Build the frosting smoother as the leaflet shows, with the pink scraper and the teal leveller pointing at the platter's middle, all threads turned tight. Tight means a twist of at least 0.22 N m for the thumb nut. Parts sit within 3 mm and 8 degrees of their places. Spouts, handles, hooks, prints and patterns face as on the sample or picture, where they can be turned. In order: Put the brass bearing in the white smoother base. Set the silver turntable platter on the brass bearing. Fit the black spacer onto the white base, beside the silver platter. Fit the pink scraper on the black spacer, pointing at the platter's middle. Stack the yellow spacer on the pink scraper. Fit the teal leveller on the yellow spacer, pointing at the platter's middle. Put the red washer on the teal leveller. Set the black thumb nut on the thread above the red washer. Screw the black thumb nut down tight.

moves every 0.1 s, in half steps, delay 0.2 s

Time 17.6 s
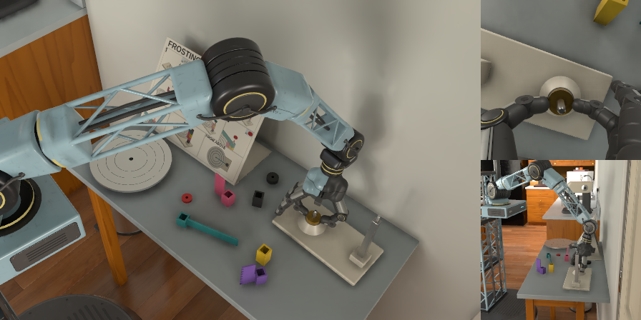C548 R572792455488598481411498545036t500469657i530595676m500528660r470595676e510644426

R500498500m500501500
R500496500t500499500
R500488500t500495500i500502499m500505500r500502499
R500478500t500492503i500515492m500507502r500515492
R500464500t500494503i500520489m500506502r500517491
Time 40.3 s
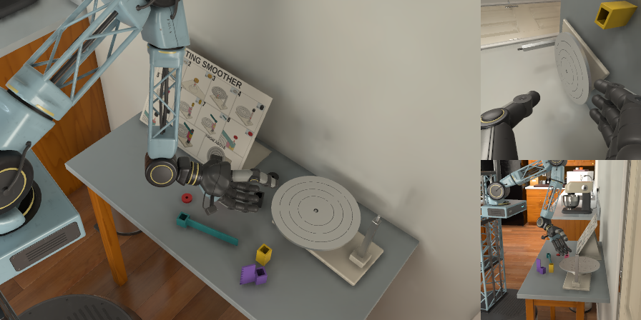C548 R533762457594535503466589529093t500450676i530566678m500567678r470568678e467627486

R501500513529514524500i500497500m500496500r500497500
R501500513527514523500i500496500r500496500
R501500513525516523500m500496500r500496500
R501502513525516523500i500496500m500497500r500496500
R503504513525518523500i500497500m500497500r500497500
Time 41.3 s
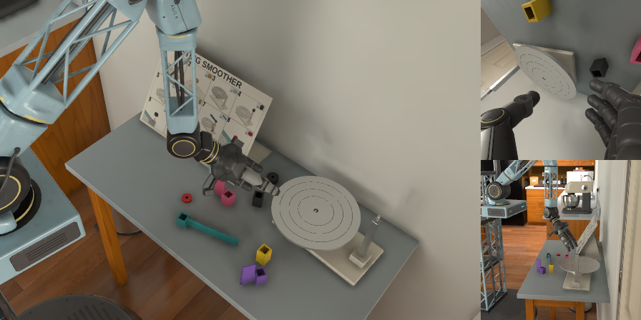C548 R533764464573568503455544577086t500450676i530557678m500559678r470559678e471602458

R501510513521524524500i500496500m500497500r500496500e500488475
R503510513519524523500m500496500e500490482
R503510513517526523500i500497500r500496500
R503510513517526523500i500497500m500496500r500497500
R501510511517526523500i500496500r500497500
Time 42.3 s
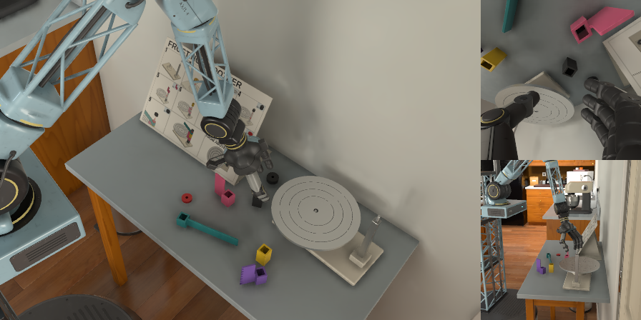C548 R534771470541591503490501600077t500450676i530549678m500550678r470551678e472599450

R502522515510526519500r500499500e472534582
R502526509506524518500e477540575
R502524507505518514500e488536557
R501522504503514511500e497530538
R501516502501510506500e503522521
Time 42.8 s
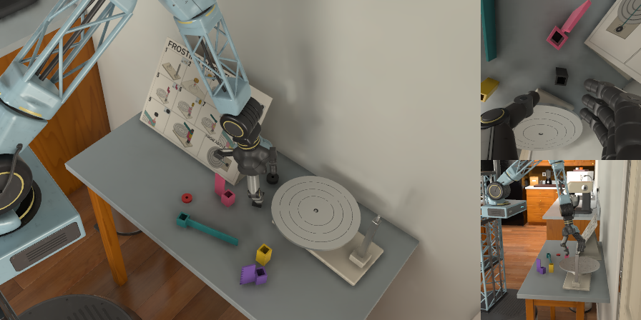C548 R534777473524597504516492598076t500450676i530548678m500549678r470549678e466606468

R500512500e504512507
R500506500e504506501
Re500502500
R500500500502500500500
hold
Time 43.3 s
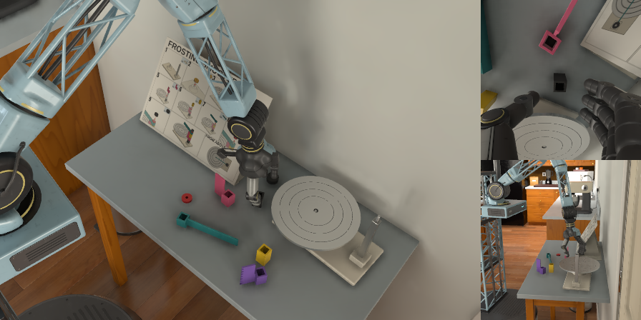C548 R534781474519598504524492597076t500450676i530548678m500549678r470549678e466611474

hold
hold
R500508502t500501500i500499500m500499500r500499500
R498520500t500505500i500495500m500495500r500495500
R498534500t500508500i500492500m500492500r500492500
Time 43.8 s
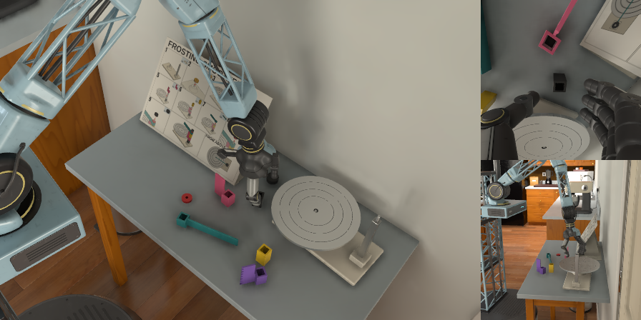C548 R534781474519598504524491597076t500450676i530548678m500549678r470549678e467611473

R500540498500502500500t500511500i500489500m500489500r500489500
R498540500t500512500i500489500m500488500r500488500
R498534500t500506499i500497500m500497500r500497500
R500522500t500501500i500499500m500499500r500499500
R500512500t500501500i500498500m500498500r500498500
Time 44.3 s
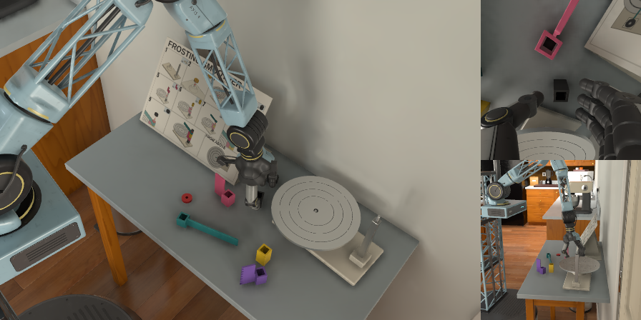C548 R534789474519598504525491596056t500459676i530538678m500539678r470538678e473616472

R500504500t500504500
Rt500511498i500494499m500494499r500494499
Rt500502500i500498500m500498500r500498500
Rt500504499i500497499m500497499r500497499
Rt500497501i500500501m500501500r500501500
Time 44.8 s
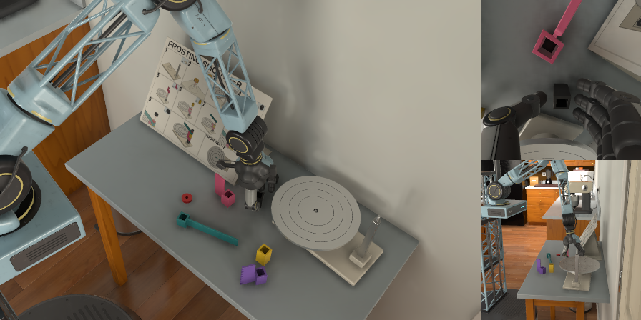C548 R534793474519598504525491596047t500465676i530535678m500534678r470534678e476618470

hold
Rt500500501i500500501m500499501r500499501
Rt500505501i500496500m500495501r500495501
Rt500509500i500492499m500492500r500491500
Rt500505500i500494500m500495500r500494500
Rt500506500i500494500m500494500r500494500
Rt500504500i500495500m500495500r500495500
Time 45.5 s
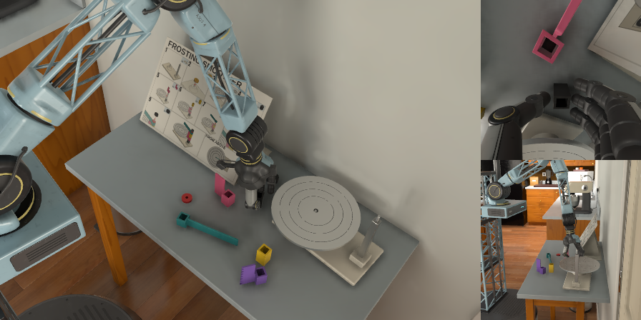C548 R534793474519598504525491596034t500471676i530529678m500528678r470528678e476618470

Rt500502500i500499500m500499500r500499500
Rt500507498i500497499m500497499r500496499
Ri500497499m500497499
R500494500t500507498m500496499
R500486500t500505499m500495499
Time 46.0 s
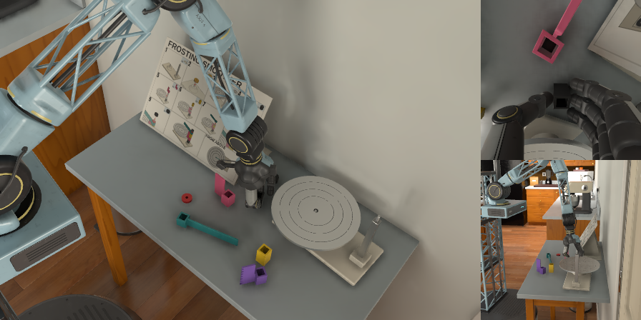C548 R534793474519598504525491596026t500475676i530524678m500525678r470523678e476618470

R502472499t500504499r500499500
R505460497t500503499m500495499
R510442494t500502499e456468518
R515428491498502500500t500501500m500496499e449464516
R525422483498504500500i500501500r500501500e449466514
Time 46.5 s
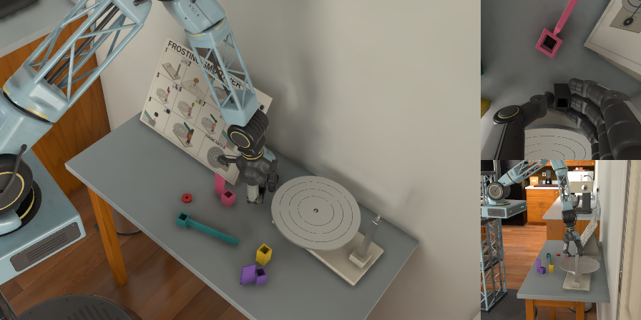C548 R534786474519598504525491596025t500477675i530521677m500526679r470520678e471615472

R535422476500506500500
R547426468500510500500
R557434461500512502500
R564444456498514501500t500501499
R572448452498514500500e512504495
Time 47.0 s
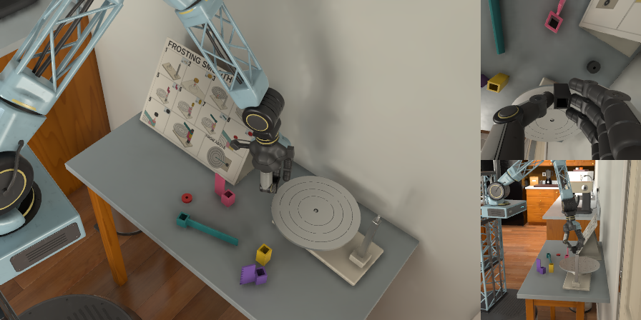C548 R543765467519598503531491595026t500476676i530522677m500525679r470521678e460606474

R575450448500514500500
R577450447500516500500t500503499m500496499
R577452449500516500500t500504499i500499500m500495499r500499500
R574452452499516498500t500505499e526512486
R575452448499516498500
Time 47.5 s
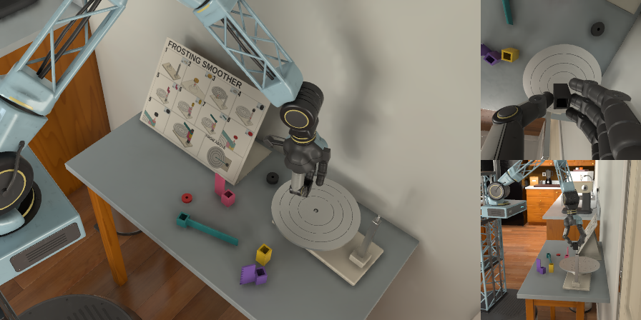C548 R563751454519598500544492590026t500476676i530522677m500525678r470521678e463607473

R575452446500514500500t500504499
R574452450500514500500t500503500m500496499
R574452450500516498500t500502500
R573460448500516498500t500501500e541524475
R572470450500514500500i500501500m500497499r500501500e546526470
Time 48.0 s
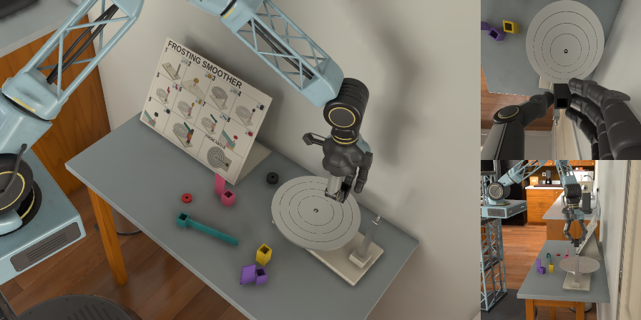C548 R583738440519598497556492582025t500476676i530521677m500525679r470520678e472612469

R564484456500512500500
R554494466500510498500t500501499
R537504474500508498500
R528508480500506498500r500501500
R515512489
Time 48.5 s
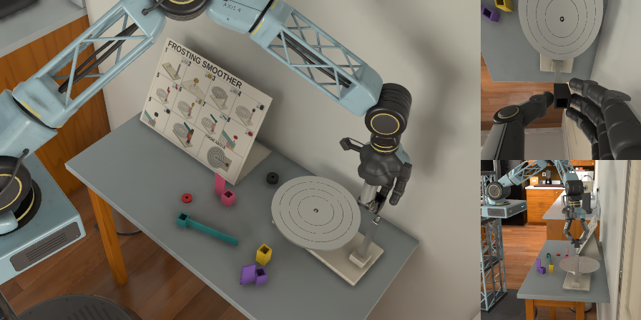C548 R599732429518598495565492575026t500476676i530522677m500525679r470521678e483620463

R505508497t500503499i500499500m500496499r500499500
R500504500t500504499
Rm500495499
Rt500504499
hold
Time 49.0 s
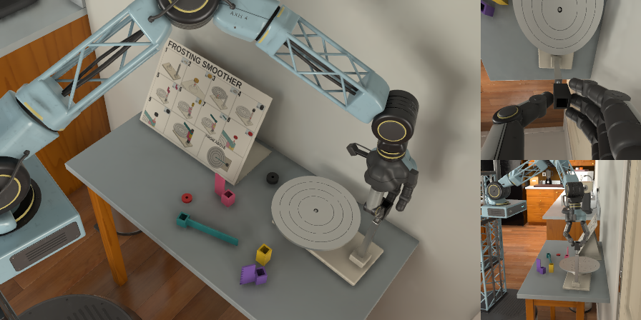C548 R602735427519598495567491574026t500476676i530522677m500525678r470521678e487624461

Rt500503499m500496499
Rt500502500
Ri500501500
R499502498500500498500m500497499r500501500
R497508497503500497500t500502499
R495516497505502497500t500501499
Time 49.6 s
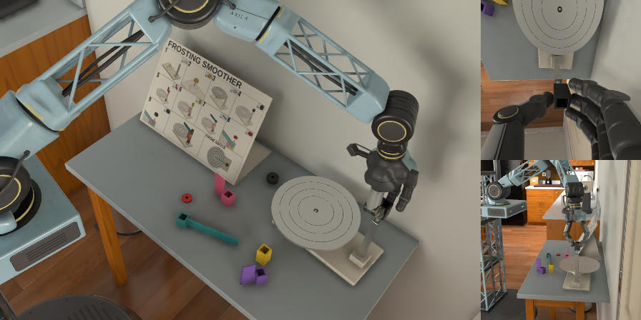C548 R602735427519598495567491574026t500476676i530521677m500525679r470520678e487624461

R497524497505502497500
R499532498
R499538498499500498500t500503499m500496499r500499500
R498544500494500492500t500504499i500499500e501514513
R497552503489502487500t500505499m500495499e493518527
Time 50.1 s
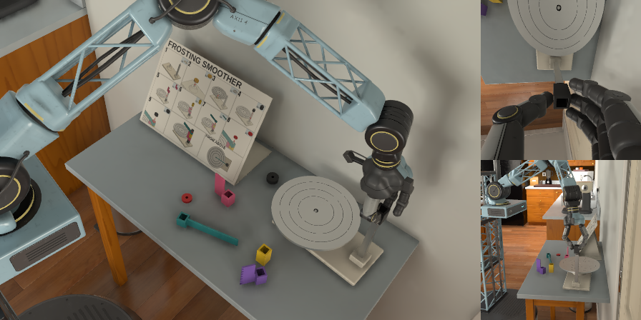C548 R602740426521598497567488573026t500475676i530522677m500525678r470521678e487624460

R495560505482506481500e483532551
R497566505477508476500t500503499m500496499
R495570505476508473500
R495568503476508473500t500501500
R496568501479508478500r500501500
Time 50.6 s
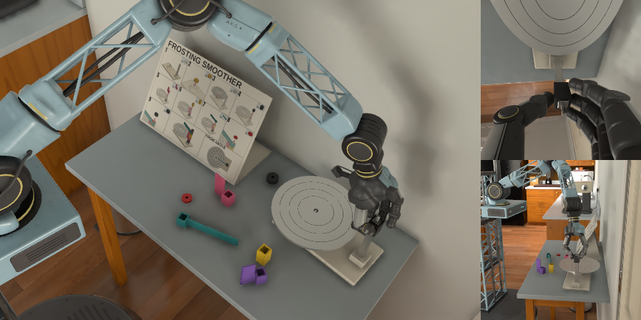C548 R601755426533593485568488572025t500477676i530522677m500525679r470520678e485631470

R498570501485504486500i500501500e493570546
R500570500492502492500m500496499e505554520
R500564498t500501500
R498556500
R499544498
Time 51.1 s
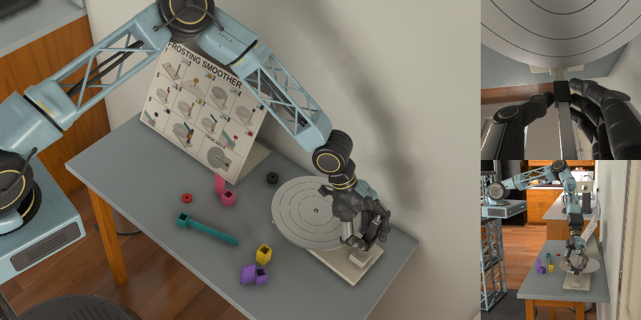C548 R601773427546584470570488571026t500476676i530522677m500525679r470521678e482649484

R499526498
R498514500
R500506500m500496499
hold
hold
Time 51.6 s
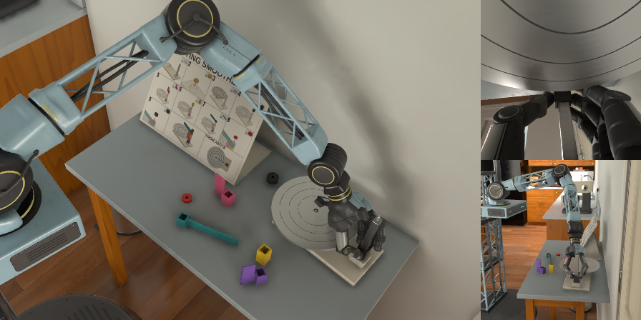C548 R601783427546583469570487571026t500476676i530522677m500526679r470521678e484655484

Rm500497499
R500498500m500499500
Rt500499500m500501500
R500496500i500501500r500501500
R498490500t500498500i500502500m500501500r500502500
R498482500m500501500
R495470503t500496500i500504500m500503500r500504500
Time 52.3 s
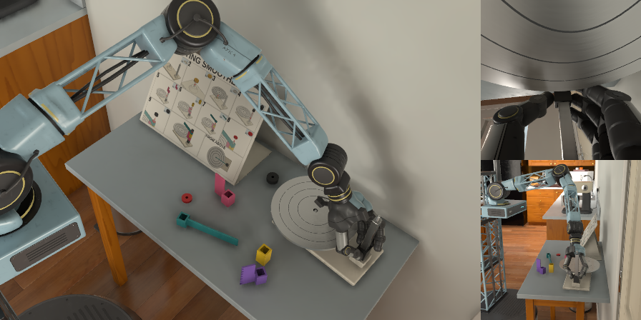C548 R601783427546583469570488571028t500476676i530523677m500527679r470521678e484655484

R488458507t500492500i500507500m500507499r500507500
R480444514t500490500i500510500m500508499r500510500e472456512
R473436518m500505499
R460440521501502502500i500504501m500501500
R448450528505502505500
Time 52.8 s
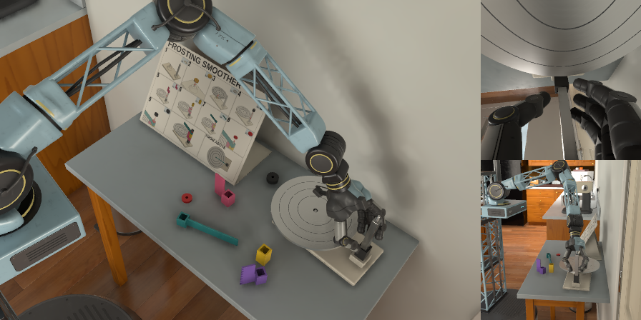C548 R598772429546583469570487571043t500468676i530531677m500534678r470530678e480648486

R437464532506502508500
R426478531508502508500m500499500e457446508
R417494535510502511500e461444499
R413504536513504514500e466448496
R408512537513504515500e468454496
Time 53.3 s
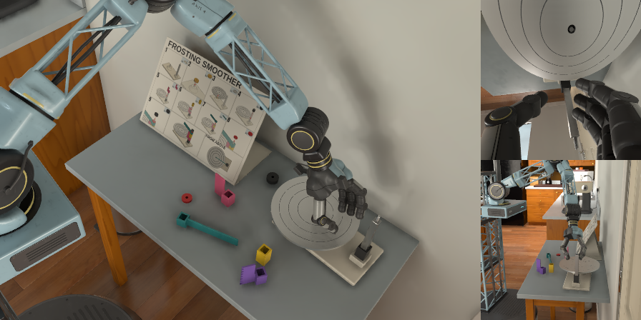C548 R581762437542587474571487569046t500464676i530534678m500534678r470533678e468633489

R406514539513504515500
R406514539515504514500
R406512537515504514500
R406514537515504516500e480458483
R408516537515504516500e482462481
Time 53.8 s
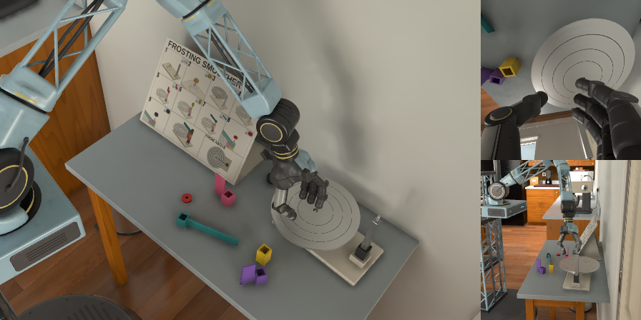C548 R556765447531594484575487565046t500464676i530534678m500534678r470533678e459619487

R408518537515504516500e486466482
R408522537513504515500e490470481
R411526536513504514500e497476481
R413532534513502514500e503484480
R422534530511502513500e513490481
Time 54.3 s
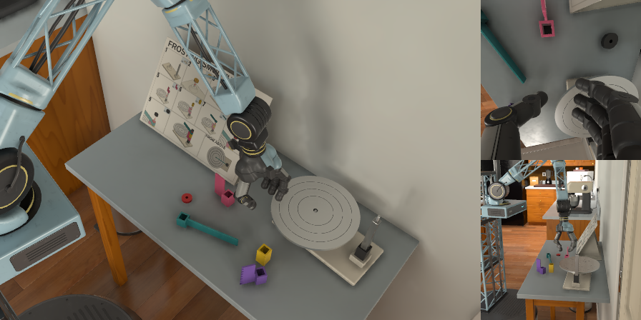C548 R531770458518598495578489561046t500464676i530534678m500534678r470533678e454609482

R436536525509502513500e518498484
R450534521508502510500e522504487
R463530516506502508500e519508490
R477520509e516506494
R489514503e512506495
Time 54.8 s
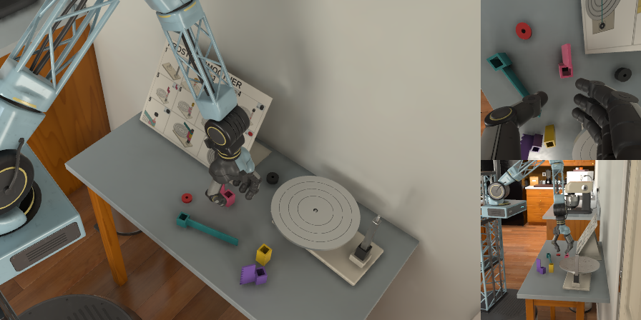C548 R513779465509600503580491559046t500464676i530534678m500534678r470533678e457607478

R496506499502500500500e507502498
R498502500e502502499
hold
hold
hold
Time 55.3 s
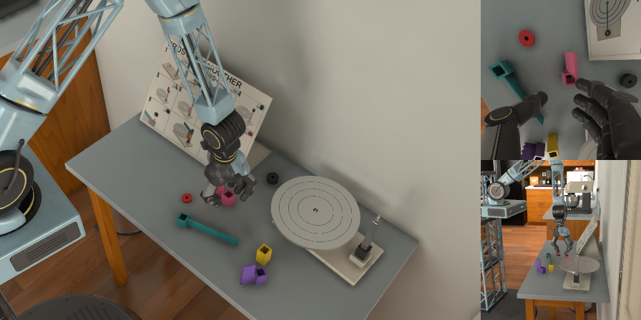C548 R511782466507600505581491558046t500464676i530534678m500534678r470533678e459608477

R501492502500498500500
R501484506500496500500
R501482515500492500500
R499486520500488500500
R500492525500486500500
R502498527500486500500
